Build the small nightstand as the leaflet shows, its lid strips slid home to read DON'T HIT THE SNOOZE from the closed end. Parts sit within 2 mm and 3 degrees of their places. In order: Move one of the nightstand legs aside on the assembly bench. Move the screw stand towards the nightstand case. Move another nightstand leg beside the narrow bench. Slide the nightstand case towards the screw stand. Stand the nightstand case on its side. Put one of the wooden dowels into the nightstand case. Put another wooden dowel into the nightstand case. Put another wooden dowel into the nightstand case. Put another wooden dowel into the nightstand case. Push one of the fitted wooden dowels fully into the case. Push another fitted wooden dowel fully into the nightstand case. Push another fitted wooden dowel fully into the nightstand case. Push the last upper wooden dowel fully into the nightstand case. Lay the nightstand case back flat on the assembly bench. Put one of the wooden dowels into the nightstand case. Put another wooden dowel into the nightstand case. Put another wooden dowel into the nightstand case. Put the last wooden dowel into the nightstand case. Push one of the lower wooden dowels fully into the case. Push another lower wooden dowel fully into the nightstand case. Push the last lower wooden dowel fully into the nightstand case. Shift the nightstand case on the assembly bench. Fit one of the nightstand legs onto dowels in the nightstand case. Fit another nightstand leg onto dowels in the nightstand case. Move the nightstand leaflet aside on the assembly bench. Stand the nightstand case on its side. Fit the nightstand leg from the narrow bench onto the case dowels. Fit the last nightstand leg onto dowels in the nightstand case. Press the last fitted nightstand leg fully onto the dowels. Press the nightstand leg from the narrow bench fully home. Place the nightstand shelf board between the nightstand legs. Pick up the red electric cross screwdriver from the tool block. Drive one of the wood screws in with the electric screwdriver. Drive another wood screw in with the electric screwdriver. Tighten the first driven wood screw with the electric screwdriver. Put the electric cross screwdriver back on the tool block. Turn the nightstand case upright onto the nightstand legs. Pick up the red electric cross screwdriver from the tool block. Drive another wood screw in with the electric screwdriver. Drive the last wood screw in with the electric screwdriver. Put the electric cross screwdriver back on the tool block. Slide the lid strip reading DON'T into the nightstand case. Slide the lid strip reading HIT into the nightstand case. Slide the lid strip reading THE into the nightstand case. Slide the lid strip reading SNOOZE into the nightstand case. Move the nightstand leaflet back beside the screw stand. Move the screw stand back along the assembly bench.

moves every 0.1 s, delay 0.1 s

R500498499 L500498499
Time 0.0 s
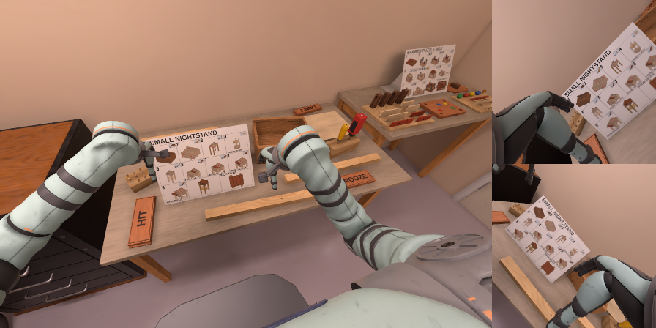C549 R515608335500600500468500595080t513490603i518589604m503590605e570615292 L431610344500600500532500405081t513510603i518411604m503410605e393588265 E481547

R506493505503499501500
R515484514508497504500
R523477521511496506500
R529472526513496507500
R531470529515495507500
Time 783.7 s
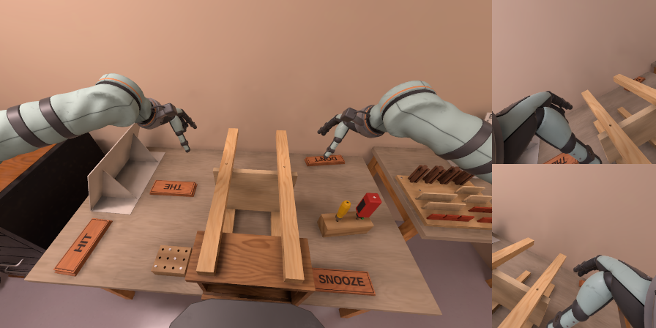C546 R545582351461592504512500599080t513490603i518588605m503589605e617562281 L455582354539592502503501400060t513510603i513412604m505464562e379550284 E501545

E378503
E383503
E405502
E440501
hold
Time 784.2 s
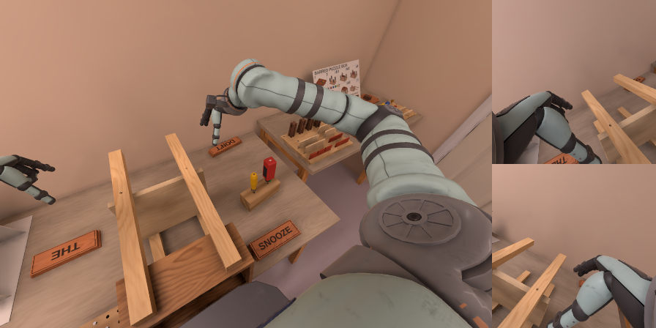C547 R469582357465592482454500589080t513490603i518588605m503589605e568562339 L393582309531592524559501419060t513510603i513412604m505464562e369549209 E467545

hold
hold
hold
hold
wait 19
R507506504500505498500t500511502i500494501m500494500
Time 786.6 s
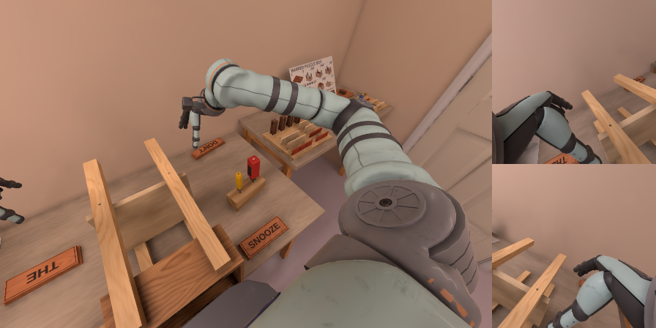C547 R461582355466592479448500586080t513490603i518588605m503589605e560562343 L388582302530592526564501423060t513510603i513412604m505464562e370549200 E463545

R514513509500510496500i500490501m500489500
R519517512500514495500t500509501i500492500m500490500
R521520514500516495500i500501499m500495500
R522521515499517495500i500500499m500498500
R522521515499517494500t500506500i500498500m500497500
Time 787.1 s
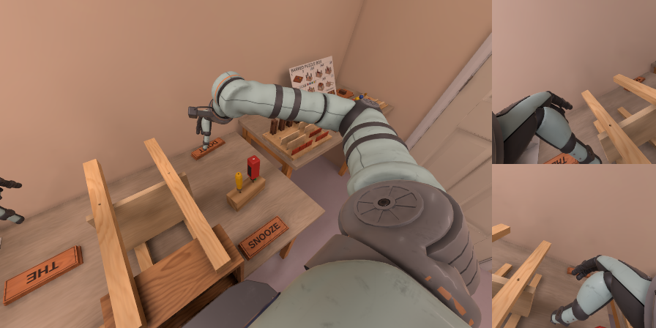C547 R469591361469594486469504595066t513501605i518580606m503579605e564562342 L388582302530592526564501423060t513510603i513412604m505464562e370549200 E463545

R521521515500517494500t500501500i500500499m500499500
R521521515500516494500t500499500i500499500
R521521515500516494500
R521521516500517494500i500499500
R521521515499517494500
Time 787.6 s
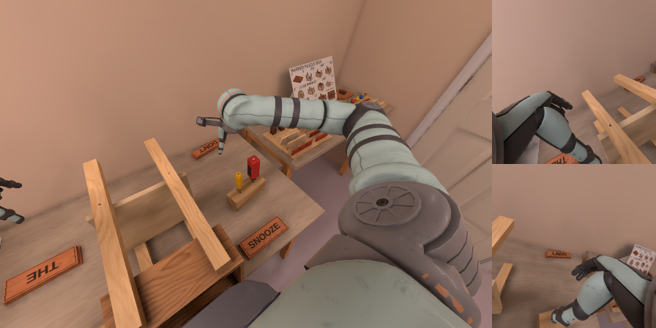C547 R481604370476597493501507600063t513502605i518577605m503577605e566563341 L388582302530592526564501423060t513510603i513412604m505464562e370549200 E463545

R521521515499517494500
R521521515500517494500
R521521515500517494500
R521521515500516494500
R521521515500516494500
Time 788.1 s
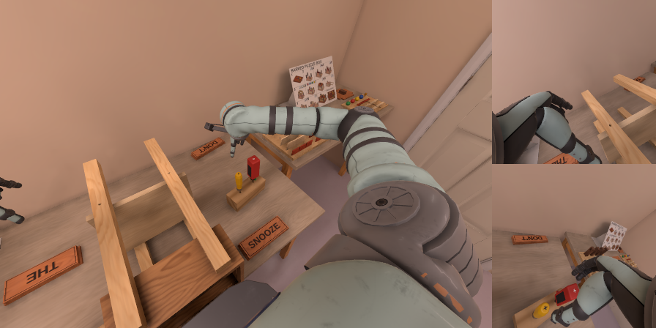C547 R494618380487599498537506593063t513501605i518577605m503577605e564567341 L388582302530592526564501423060t513510603i513412604m505464562e370549200 E463545

R521521515500517494500
R520521516500517494500
R520520516500516495500
R520519515500516495500
R517516512500513495500
